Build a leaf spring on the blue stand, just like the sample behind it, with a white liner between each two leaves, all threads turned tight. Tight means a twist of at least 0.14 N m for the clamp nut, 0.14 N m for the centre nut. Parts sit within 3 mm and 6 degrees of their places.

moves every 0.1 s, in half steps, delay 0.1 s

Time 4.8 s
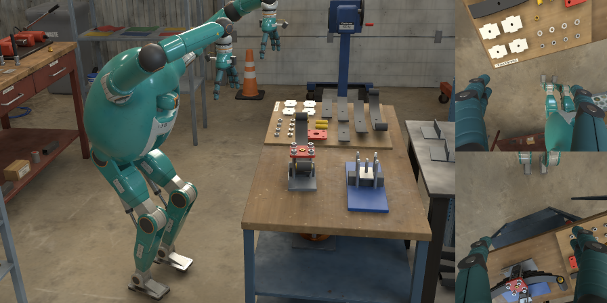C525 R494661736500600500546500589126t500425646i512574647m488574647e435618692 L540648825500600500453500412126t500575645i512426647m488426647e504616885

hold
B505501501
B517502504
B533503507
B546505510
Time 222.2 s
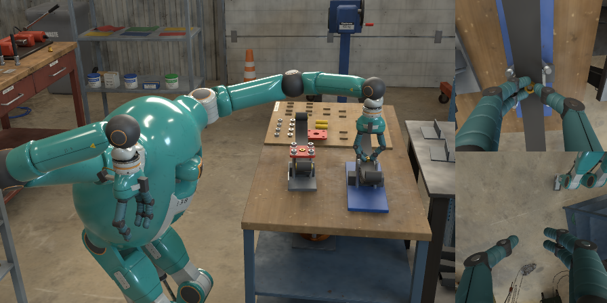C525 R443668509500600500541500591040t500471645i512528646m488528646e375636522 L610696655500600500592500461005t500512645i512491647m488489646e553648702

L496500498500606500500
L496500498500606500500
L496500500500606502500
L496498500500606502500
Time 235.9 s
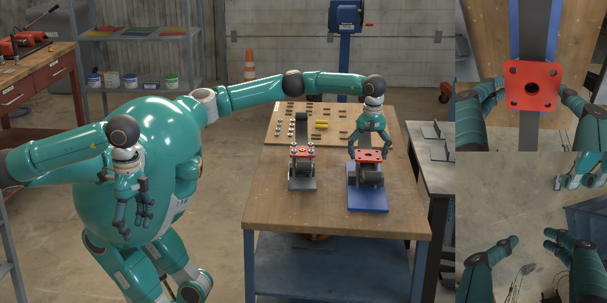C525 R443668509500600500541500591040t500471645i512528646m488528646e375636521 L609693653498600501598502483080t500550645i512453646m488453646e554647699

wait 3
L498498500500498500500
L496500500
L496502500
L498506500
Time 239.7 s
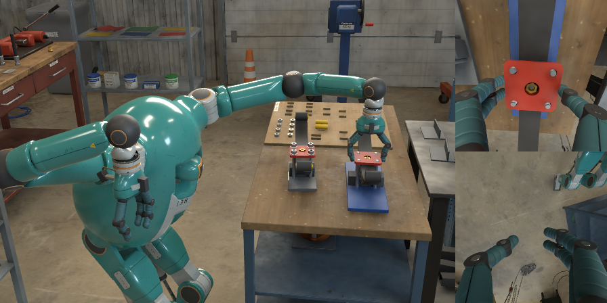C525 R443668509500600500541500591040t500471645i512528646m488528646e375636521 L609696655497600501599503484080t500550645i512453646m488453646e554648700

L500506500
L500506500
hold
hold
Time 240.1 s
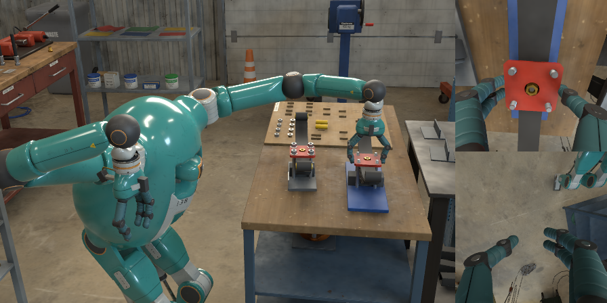C525 R443668509500600500541500591040t500471645i512528646m488528646e375636521 L609698655498600501599503484080t500550645i512453646m488453646e554649701

L500504500t500486500i500510500m500510500
Lt500499500i500501500m500501500
Lt500501500i500499500m500499500
Lt500502500i500498500m500498500
Lt500503500i500497500m500497500
Lt500506500i500493500m500493500
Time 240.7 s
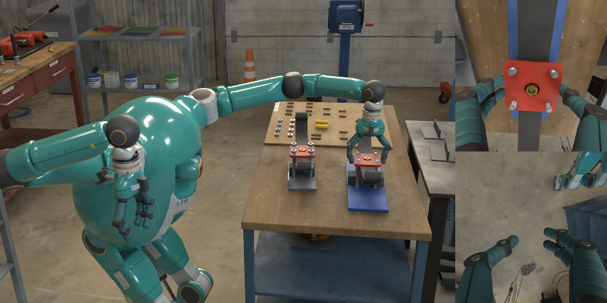C525 R443668509500600500541500591040t500471645i512528646m488528646e375636521 L609698655498600501599502484085t500553645i512451646m488451646e554649701

Lt500505500
Lt500502500
hold
hold
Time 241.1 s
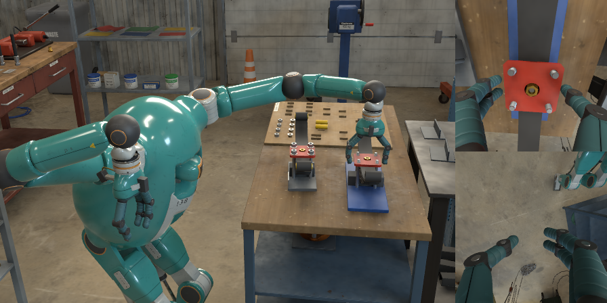C525 R443668509500600500541500591040t500471645i512528646m488528646e375636521 L609698655497600501599503484096t500557645i512445646m488444646e554649701

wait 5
Lt500505501i500495501m500495501
Lt500509502i500488501m500489501
Lt500512501i500485500m500489501
Lt500511500i500487500m500488500
Li500493499m500492499
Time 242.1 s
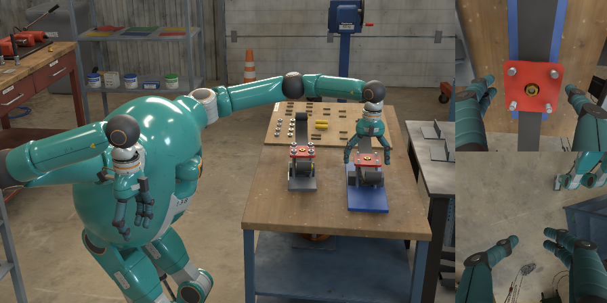C525 R443668509500600500541500591040t500471645i512528646m488528646e375636521 L609698655497600501599503484119t500568647i512431647m488433647e554649701

Lt500505499m500495499
Lt500503499
hold
L498490504500498500500t500492500i500508500m500508500
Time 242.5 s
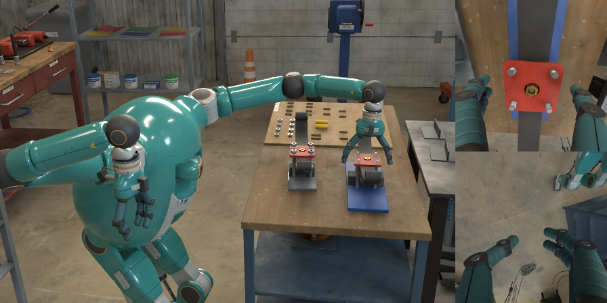C525 R443668509500600500541500591040t500471645i512528646m488528646e375636521 L609698655497600501599503484126t500575646i512426646m488426647e554649701

L492468516500492500500t500488500i500513500m500512500
L482450534500486498500t500489500i500512500m500511500
L472442556500482498500t500492500i500511500m500511500
L466440574500478500500t500493500i500512500m500511500
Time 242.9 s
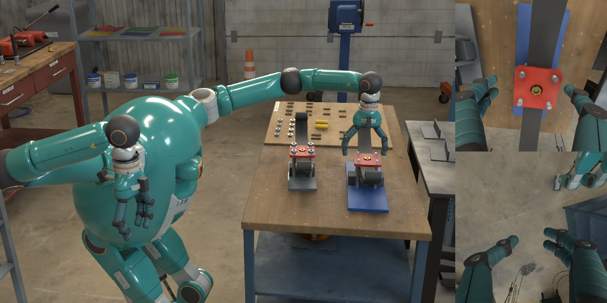C525 R443668509500600500541500591040t500471645i512528646m488528646e375636521 L607691660498600501600502491107t500563646i512439647m488439647e552646705

L462442582500476500500t500494500i500512500m500511500
L458448584500476500500t500494500i500512500m500511500
L456454586500476502500t500493499i500512494m500511496
L458458588500476502500t500493499i500512489m500511492
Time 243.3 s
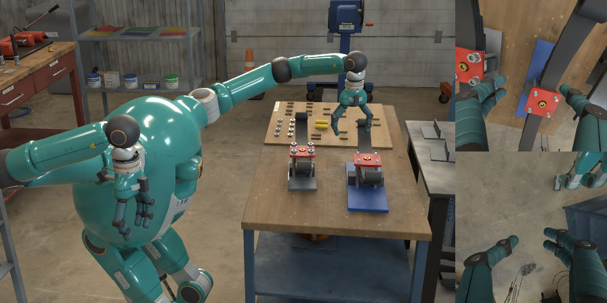C525 R443668509500600500541500591040t500471645i512528646m488528646e375636522 L598679678499600501600501509085t500555646i512454647m488452647e545641722

L458462588500476500500t500492499i500512485m500513485
L456466592500478500500t500491496i500511489m500512487
L454470594500478500500t500490493i500510494m500511492
L454474594500476500500t500490489i500510498m500510497
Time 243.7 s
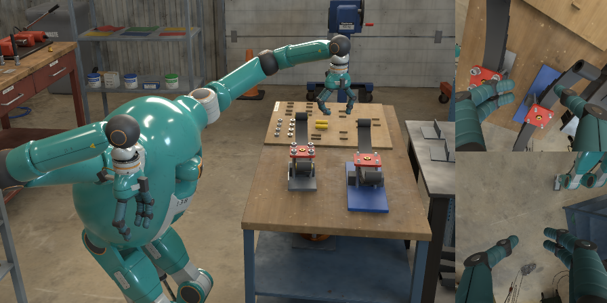C525 R443668509500600500541500591040t500471645i512528646m488528646e375636522 L588671698499600500596500526057t500544643i512470631m488469632e534638737

L454480594500476500500t500488488i500505500m500506500
L454484594500476500500t500490491i500505500m500505500
L454490596500476500500t500492495i500504500m500504500
L454500598500476500500t500494499i500503500
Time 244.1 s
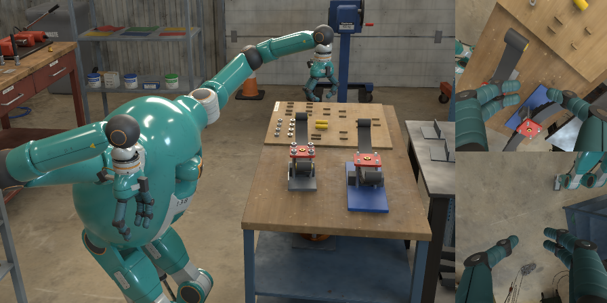C525 R443668509500600500541500591040t500471645i512528646m488528646e375636522 L578667719500600500590500544036t500530630i512478631m488477631e519636749

L454508596500478500500t500495500e426502538
L454518594502482500500
L456530592502488500500t500495499i500502499m500502499
L458544588t500500499i500501500m500501500
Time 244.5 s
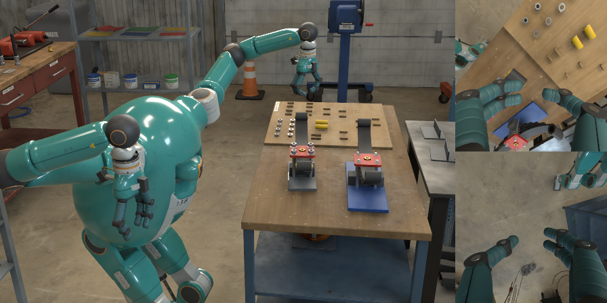C525 R443668509500600500541500591040t500471645i512528646m488528646e375636522 L568670739501600500582499557028t500524629i512480631m488479631e503636758

L462558578t500497499i500503499m500503499
L466572568t500499500i500499500m500500501e446510514
L472584558t500498501e458514512
L480592544e468512508
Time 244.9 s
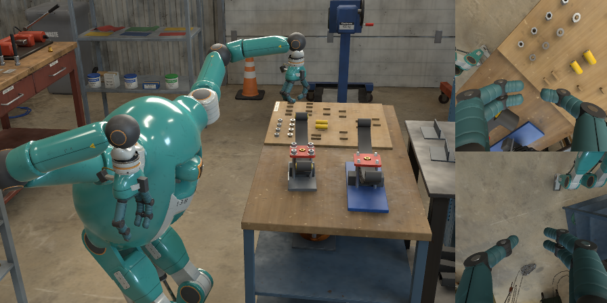C525 R443668509500600500541500591040t500471645i512528646m488528646e375636521 L560684756500600500582500558024t500522629i512481630m488481631e489636762

L486594530m500499500e480510506
L490586520
L494572512
L496558506
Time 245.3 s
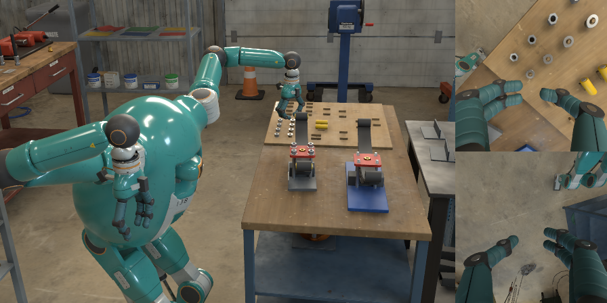C525 R443668509500600500541500591040t500471645i512528646m488528646e375635522 L558703762500600500582500558024t500521630i512480630m488480631e484639763

L498540502
L498522500
L500508500
L500502500
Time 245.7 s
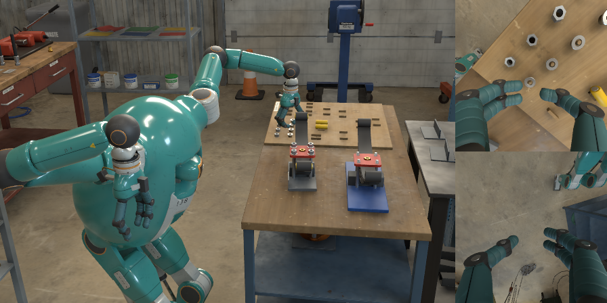C525 R443668509500600500541500591040t500471645i512528646m488528646e375635522 L557711762500600500582500558024t500521630i512480630m488480631e484639763

hold
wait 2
L502516496
L502532494e510508500
L502536496e510508500
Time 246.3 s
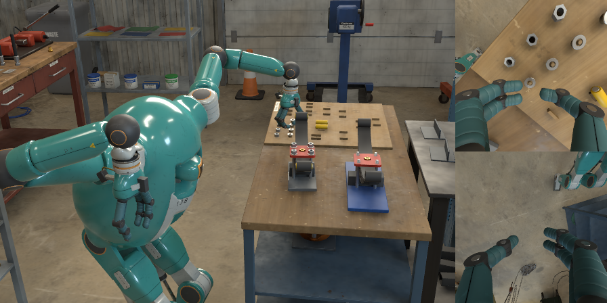C525 R443668509500600500541500591040t500471645i512528646m488528646e375635522 L558712762500600500581500558024t500521630i512480630m488480631e485639763

L500532498500500500500e510504500
L498524500e506502500
L500516500e504502500
Le502502500
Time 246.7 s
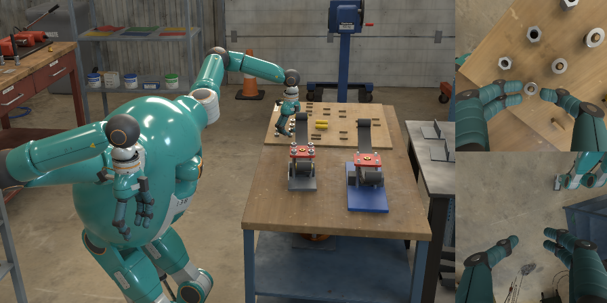C525 R443668509500600500541500591040t500471645i512528646m488528646e375636521 L558719761500600500581500558024t500521630i512480630m488480631e486640763

hold
hold
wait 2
Lt500495500i500504501m500505500
hold
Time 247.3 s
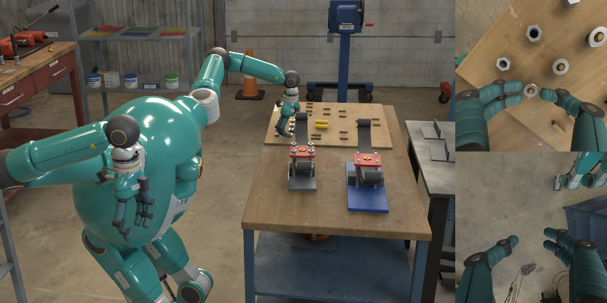C525 R443668509500600500541500591040t500471645i512528646m488528646e375636521 L558720761500600500581500558024t500521630i512480630m488480631e487640763

Li500505500m500505500
Lt500497500i500505500m500505500
Lt500497500i500505500m500505500
Lt500501500i500501500m500501500
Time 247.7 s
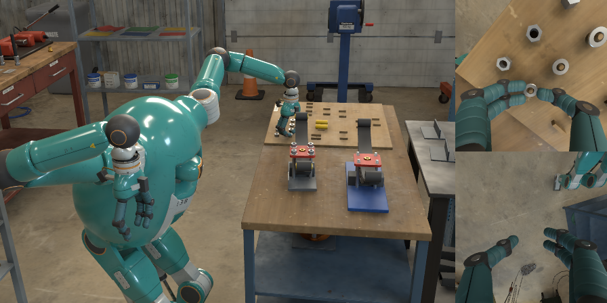C525 R443668509500600500541500591040t500471645i512528646m488528646e375636521 L558720761500600500581500558014t500516630i512485631m488485631e487640763

Lt500499498i500502498m500502498
Lt500497497i500503497m500503497
hold
Lt500495498i500504499m500504499
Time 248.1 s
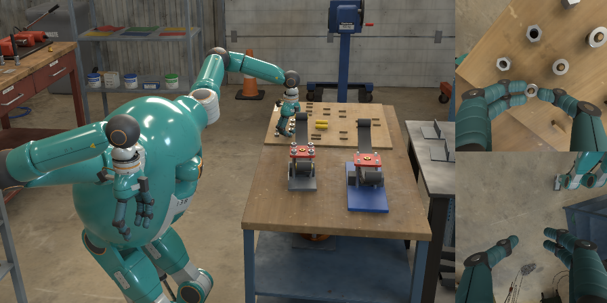C525 R443668509500600500541500591040t500471645i512528646m488528646e375636521 L558720761500600500581500558014t500517630i512486630m488486630e487640763

hold
hold
Lt500495497
L500486500
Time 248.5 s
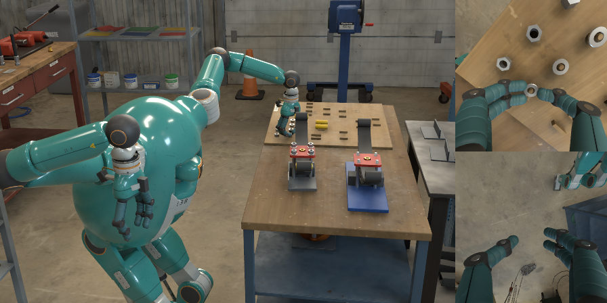C525 R443668509500600500541500591040t500471645i512528646m488528646e375636521 L558720761500600500581500558014t500517630i512486631m488486631e487640763

L500458500
L500426500
L502398498e486494500
L506380490e496496500
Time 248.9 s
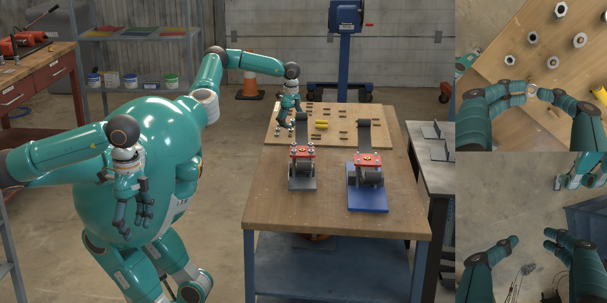C525 R443668509500600500541500591040t500471645i512528646m488528646e375636521 L558708761500600500582500558014t500517630i512486631m488486631e485639763

L512376478e512490496
L522382460e532488492
L534394436e554490488
L544412414e572492484
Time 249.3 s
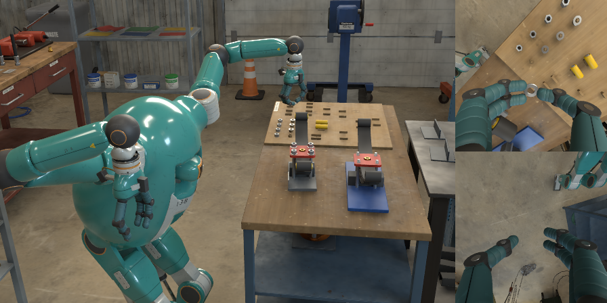C525 R443668509500600500541500591040t500471645i512528646m488528646e375636521 L561682755501600500582499558014t500517630i512486631m488486631e486637762

L552436398e584494476
L557456388e592496468
L559472384498500502500
L559482382
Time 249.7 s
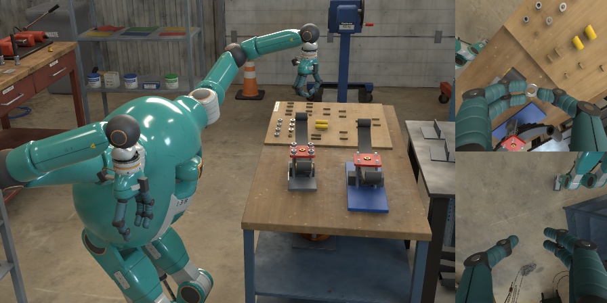C525 R443668509500600500541500591040t500471645i512528646m488528646e375636521 L572669733500600501582499558014t500517630i512486631m488486631e504636757

L559496380
L559504380
L559510382
L559516384e578504426
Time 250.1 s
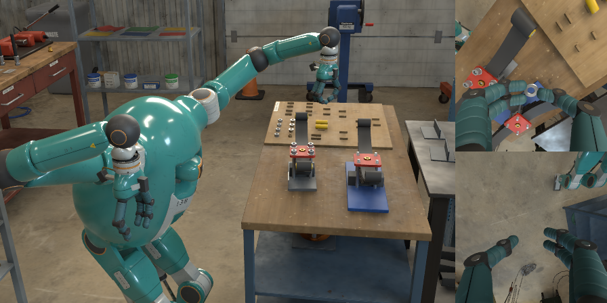C525 R443668509500600500541500591040t500471645i512528646m488528646e375636521 L585668707499600500582500558014t500517630i512486631m488486631e524637745

L557524384
L557528384
L557534386
L555538388500500498500
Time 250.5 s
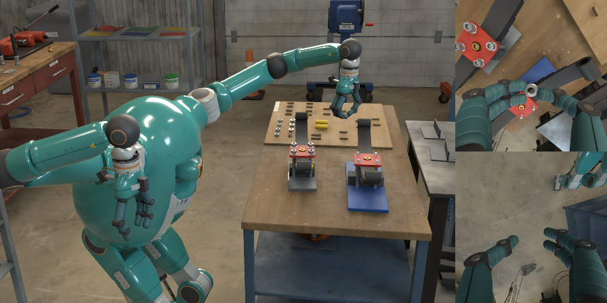C525 R443668509500600500541500591040t500471645i512528646m488528646e375636521 L598673682499600500582501558014t500517630i512486631m488486631e541638727

L555542390
L552546396
L548548406500500498500
L540550422
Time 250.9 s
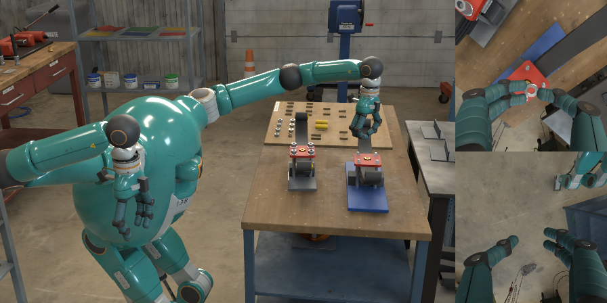C525 R443668509500600500541500591040t500471645i512528646m488528646e375636521 L610683658499600500581501558014t500517630i512486631m488486631e552642704

L530548440
L520542462500500498500
L512532482
L504522496
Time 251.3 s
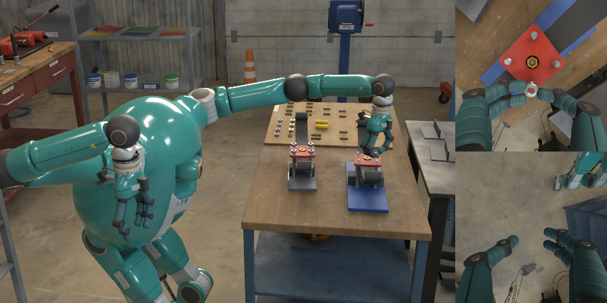C525 R443668509500600500541500591040t500471645i512528646m488528646e375636521 L615692646499600500581500558014t500517630i512486631m488486631e555647688

hold
hold
hold
L500500500
hold
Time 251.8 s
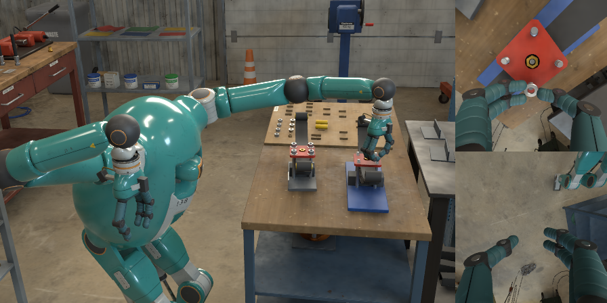C525 R443668509500600500541500591040t500471645i512528646m488528646e375636521 L616694646500600500581500558014t500517630i512486631m488486631e555648688

hold
L500500500
L500502498
hold
L500504500
L500506500
L500508500
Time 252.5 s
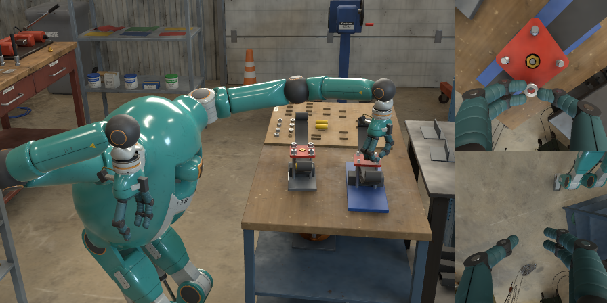C525 R443668509500600500541500591040t500471645i512528646m488528646e375636521 L616695646500600500581500558014t500517630i512486631m488486631e555649688

L500510500t500496498i500504497m500504497
L500510500
L502510500
L502508500
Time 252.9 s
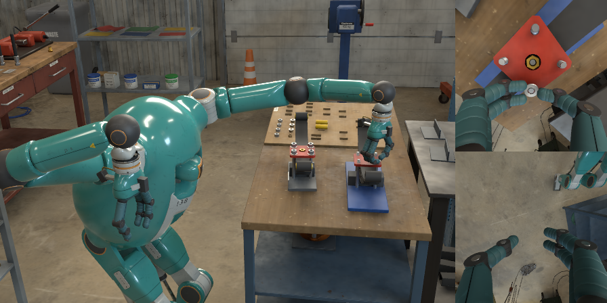C525 R443668509500600500541500591040t500471645i512528646m488528646e375636521 L616697646500600500581500558014t500517630i512486631m488487631e555650688

L500508500
L500498500
hold
hold
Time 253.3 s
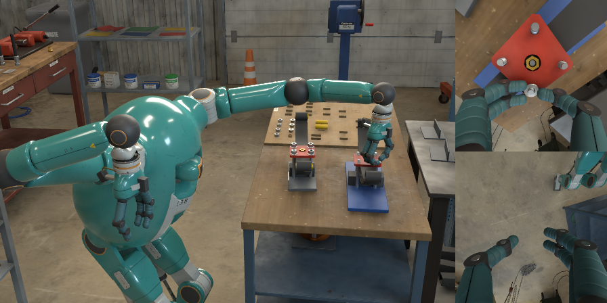C525 R443668509500600500541500591040t500471645i512528646m488528646e375636521 L616697646500600500581500558014t500517630i512486630m488486630e555650688

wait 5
L500502500
L500504500
L500508500
L500508500
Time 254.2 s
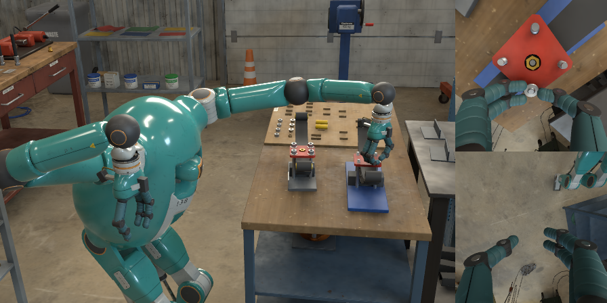C525 R443668509500600500541500591040t500471645i512528646m488528646e375636521 L616698646500600500581500558014t500517630i512486630m488487630e555650688

L500506500
L500504500
L500500500
hold
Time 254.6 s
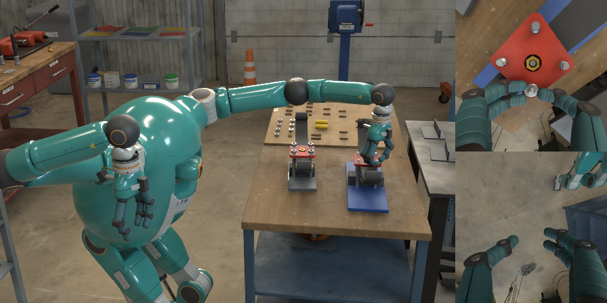C525 R443668509500600500541500591040t500471645i512528646m488528646e375636521 L616699646500600500581500558014t500517630i512486630m488486630e555651688

hold
hold
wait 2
Lt500496498i500503499m500503499
Lt500498499i500501500m500501500
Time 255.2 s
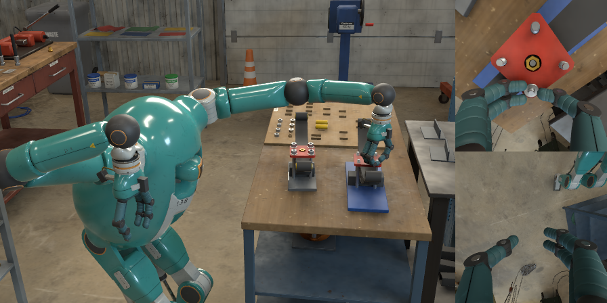C525 R443668509500600500541500591040t500471645i512528646m488528646e375636521 L616698646500600500581500558014t500517630i512486630m488487630e555651688

Lt500501500i500499500m500499500
Lt500502500i500498500m500498500
Lt500504500i500496500m500496500
Lt500502500m500496500
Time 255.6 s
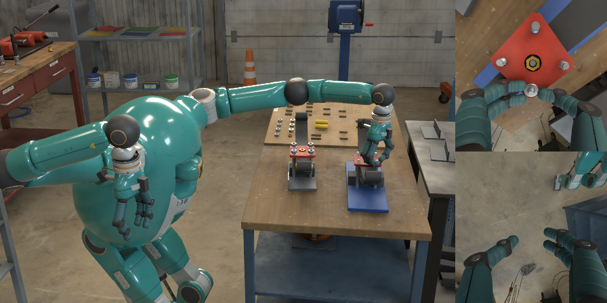C525 R443668509500600500541500591040t500471645i512528646m488528646e375636521 L616699646500600500581500558017t500518630i512485631m488485631e555651688

hold
hold
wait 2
L496478508t500501500i500498500m500498500
L490454520
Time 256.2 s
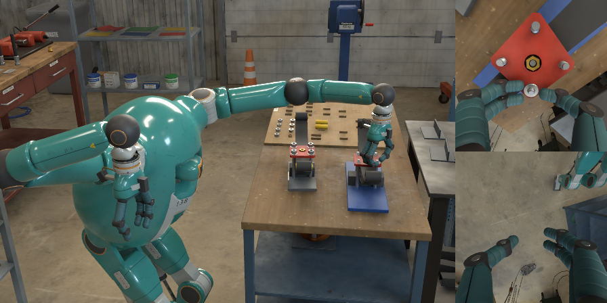C525 R443668509500600500541500591040t500471645i512528646m488528646e375636521 L616698646500600500581500558021t500520630i512482631m488482631e555651688

L480444548
L466446578
L460448596
L456450602
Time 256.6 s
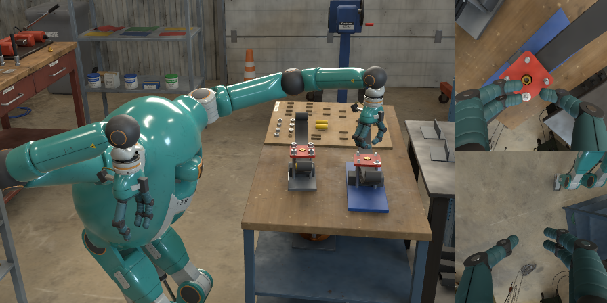C525 R443668509500600500541500591040t500471645i512528646m488528646e375636521 L610686659500600500582499558024t500521630i512480631m488480631e553646700

L454454606
L452458608
L452462608
L454464608
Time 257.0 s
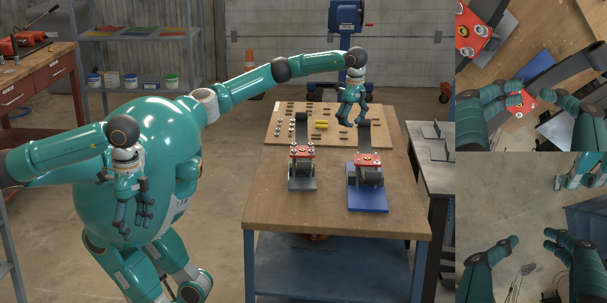C525 R443668509500600500541500591040t500471645i512528646m488528646e375636522 L600677682501600500581499558024t500521630i512480631m488480631e545641723

L453470610
L453472610
L451476612
L453480614
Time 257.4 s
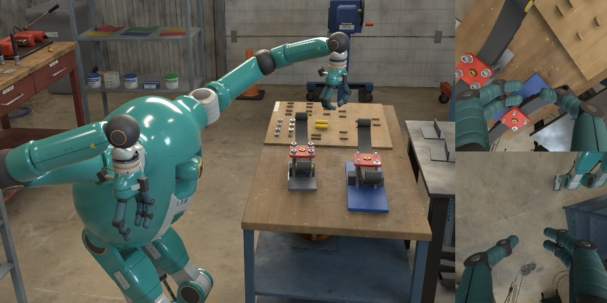C525 R443668509500600500541500591040t500471645i512528646m488528646e375636522 L589670706501600500582499558024t500521630i512480631m488480631e531638740

L453486614
L451492614
L451502614
L451508614e426496536
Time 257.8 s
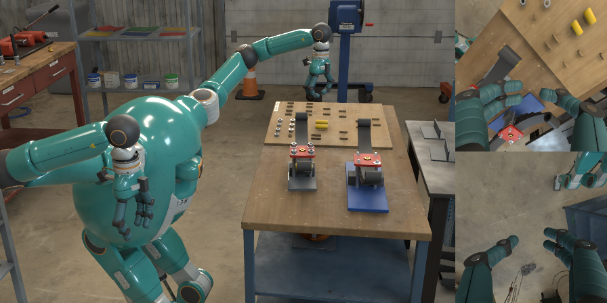C525 R443668509500600500541500591040t500471645i512528646m488528646e375636522 L578668731500600500582500558024t500521630i512480631m488480631e514636752

L451520612e430500530
L453532610e432498524
L454548604e438500520
L458562596e444504516
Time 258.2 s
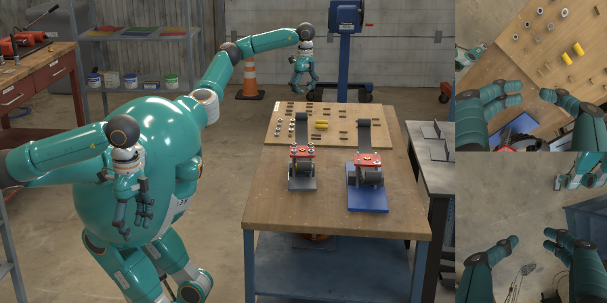C525 R443668509500600500541500591040t500471645i512528646m488528646e375636521 L568674756500600500582500558024t500521630i512480631m488480631e498635759

L464582582e454506512
L470594566e466510510
L478596548
L486592532
